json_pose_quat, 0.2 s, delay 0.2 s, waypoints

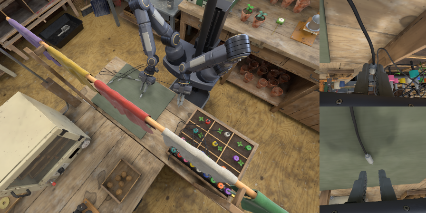R 463 -160 77, 64 0 -77, 0 100 0, 20. L 416 120 117, 70 31 -64, -30 95 13, 10. Base. Camera 779 283 1018, -27 -26 -92, -59 80 -5
{"right": {"position": [0.463, -0.160, 0.077], "rotation": [0.341, 0.002, 0.940, -0.001], "gripper": 0.020}, "left": {"position": [0.416, 0.120, 0.117], "rotation": [0.403, -0.109, 0.900, 0.123], "gripper": 0.010}, "base": [0.000, 0.000, 0.000]}

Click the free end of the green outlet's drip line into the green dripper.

{"right": {"position": [0.462, -0.162, 0.077], "rotation": [0.343, 0.003, 0.939, -0.004]}, "left": {"position": [0.418, 0.118, 0.117], "gripper": 0.000}}
